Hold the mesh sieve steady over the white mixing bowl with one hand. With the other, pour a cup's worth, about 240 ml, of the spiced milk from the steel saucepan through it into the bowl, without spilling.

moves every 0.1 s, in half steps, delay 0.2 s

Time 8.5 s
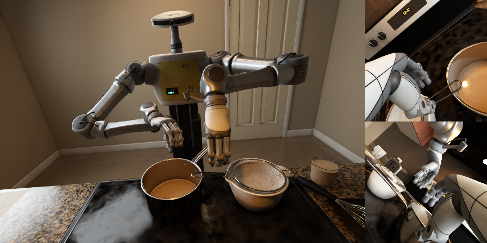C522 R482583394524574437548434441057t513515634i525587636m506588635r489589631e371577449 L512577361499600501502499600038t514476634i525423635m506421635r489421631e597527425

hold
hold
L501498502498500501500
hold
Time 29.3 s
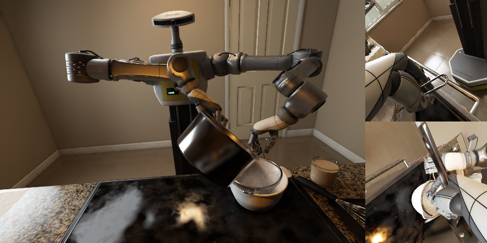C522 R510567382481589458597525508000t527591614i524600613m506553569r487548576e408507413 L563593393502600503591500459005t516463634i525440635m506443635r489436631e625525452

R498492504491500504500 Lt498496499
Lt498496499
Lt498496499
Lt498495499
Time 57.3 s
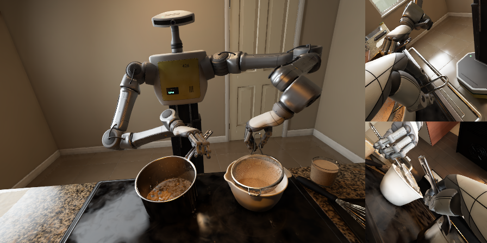C522 R501590390520575437552437442000t525583618i525591635m506574621r488575622e398600454 L556588396502599512599500485004t516462634i525441636m506444635r489436631e626521454

R405472521m500502503r500502503e412470528 L456488507506462501500t498496499
R419482514m500502503r500501502e426472528 L453488504504462502500t498496499
R444488508m500503503r500502502e449480522 L455488502504462502500t498496499
R473494504e476488507 L456486500504462502500t498496499
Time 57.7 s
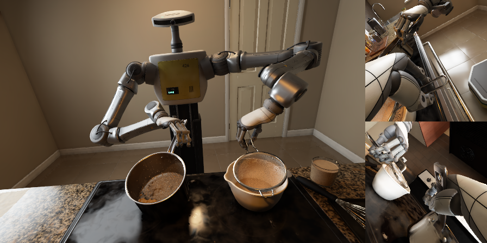C522 R485584395521575437552437442000t525583618i525591635m506576624r489580626e384595457 L548586397499599516600500510004t516462634i525441636m506444635r489436631e627519455

L458486496504462502500t498496499
L457490494504462502500t498496499
L456492490501462502500t498496499
R497498502 L456494487500460500500t498496499
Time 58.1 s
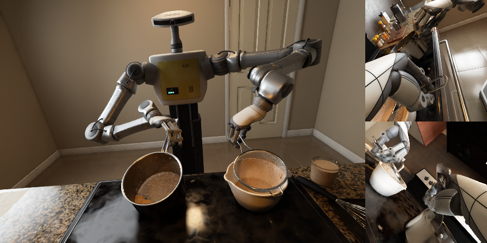C522 R480583395521575437552437442000t525583618i525591635m506578626r489582627e377593461 L539583396493598518593500537004t516462634i525441636m506444635r489436631e627517455

L457496489500460500500t498496499
L458498486498462501500t498496499
L458500483497462500500t498496499
L461506479496462498500t498496499
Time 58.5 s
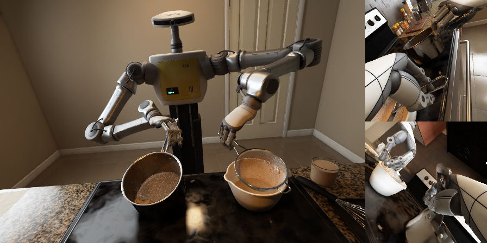C522 R480583395520575437552437442000t525583618i525591635m506578626r489582627e377593461 L530583393488598517579499562004t516462634i525441636m506444635r489436631e625516453

L461508479495462496500t498496499
L463508475495460496500t498496499
L463508472497460495500t498496499
L465510468497460495500t498496499
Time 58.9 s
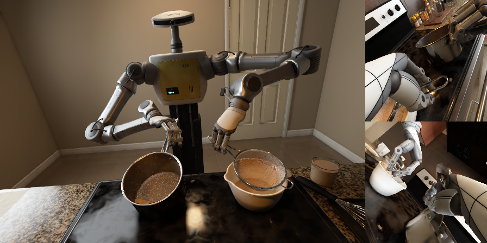C522 R480583395520575437552437442000t525583618i525591635m506578626r489582627e377593461 L521584388485598511559500581004t516462634i525441636m506444635r489436631e622523447

L467508464497462495500t498496499
L472508464495462493500t498496499
L473510463497460492500t498496499e445524453
L478510459497460492500t498496499e444520456
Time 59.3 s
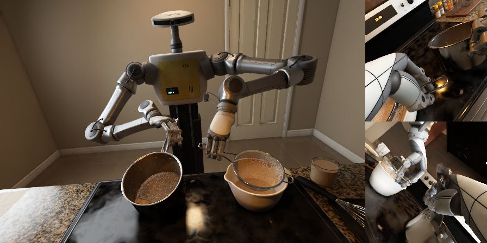C522 R480583395520575437552437442000t525583618i525591635m506578626r489582627e377593461 L514586379486599505530500595004t516462634i525441636m506444635r489436631e611533436

L480508455497462492500t498496499e440518457
L484510457498462494500t498496499e439514460
L489510457500462493500t498496499e439514462
L491506457500464493500t498496499e442514467
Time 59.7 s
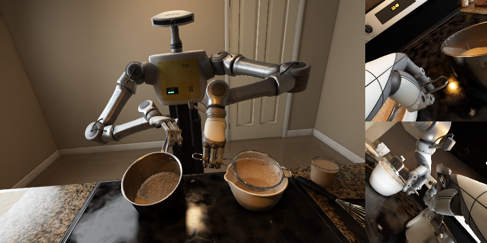C522 R480583395520575437552437442000t525583618i525591635m506578626r489582627e377593461 L509589370489599500502500600004t516462634i525441636m506444635r489436631e600536428

L495506462499466496500t498496499e449510473
L497506472498476494500t498496499
L500508483500486493500t498496499
L501508494501494492500t498496499
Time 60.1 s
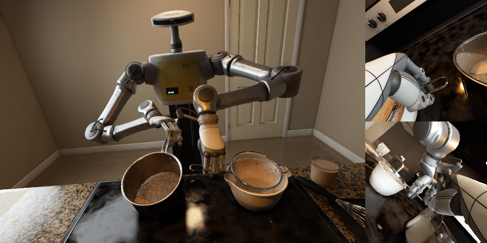C522 R480583395520575437552437442000t525583618i525591635m506578626r489582627e377593461 L508590362492600499480500598004t516462634i525441636m506444635r489436631e591537423

L500508500t498496499
Lt498496499
L502500503499498498500t498496499
Lt498496499
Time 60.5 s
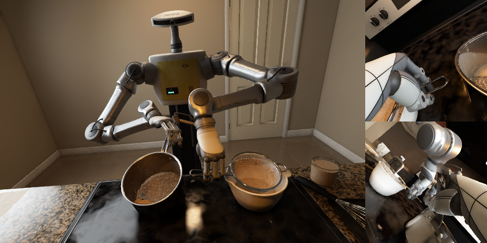C522 R480583395520575437552437442000t525583618i525591635m506578626r489582627e377593461 L508592360496600499477500597004t516462634i525441636m506444635r489436631e587538421

L500498503t498496499
Lt498496499
Lt499498499i499502499
Lt500499500i500501500r500501500
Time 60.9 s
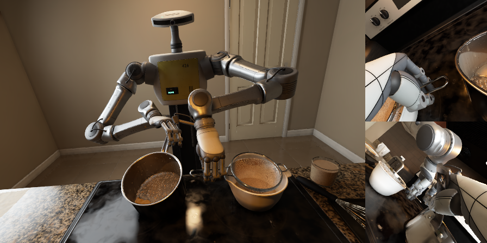C522 R480583395520575437552437442000t525583618i525591635m506578626r489582627e377593461 L508592360497600499476500597004t516462634i525441636m506444635r489436631e587538421

Lt500501500i500499500m500499500r500499500
hold
Lt500501500i500499500m500498500r500498500
Lt500501500i500498500m500498500r500498500
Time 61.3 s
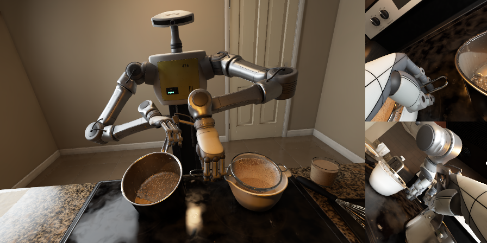C522 R480583395520575437552437442000t525583618i525591635m506578626r489582627e377593461 L508592360497600499476501597006t516464634i525441636m506443635r489435631e587538421

Lt499505500i500495500m500495500r500495500
Lt499508500i500490500m500489501r500492500
Lt498510500i500488500m500487501r500495499
Lt498511500i500487500m500486501r500493499
